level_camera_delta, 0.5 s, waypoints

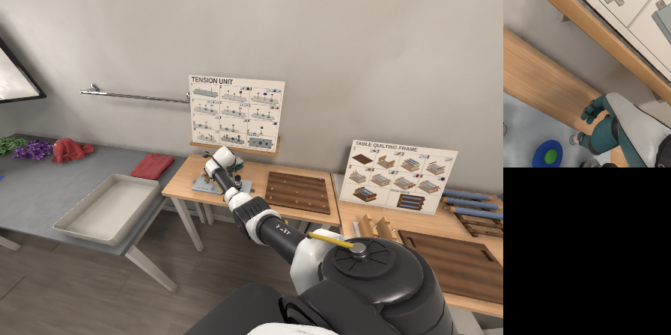R -95 629 651, -1 100 1, 26 0 96, 22, tips 14 28 124, 24 66 126, 7 65 125, -10 41 66, -21 39 60. Base. Head -37 41. Camera 1483, 1 67 74, 100 -1 0

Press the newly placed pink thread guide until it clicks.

R499496491499500499501t501499500i500500500m500500500r500500500l500500500 B500500500
